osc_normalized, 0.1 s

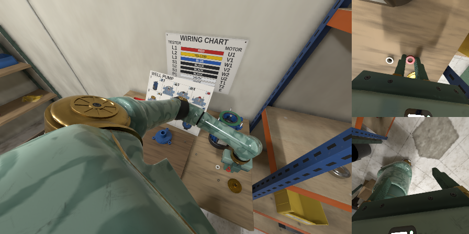R 258 -288 -13, 0 -1 -100, -12 -99 1, 110. L 439 95 12, 0 0 -100, 53 -85 0, 23. Base. Head 55 46. Camera 103 66 599, 40 57 -72, 82 -57 0

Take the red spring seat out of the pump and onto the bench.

[0.000, 0.000, 0.000, 0.000, 0.000, 0.000, -1.00, 0.001, -0.001, 0.006, 0.000, 0.000, 0.000, 1.00, 0.000, 0.000, 0.000, 0.000, 0.000]
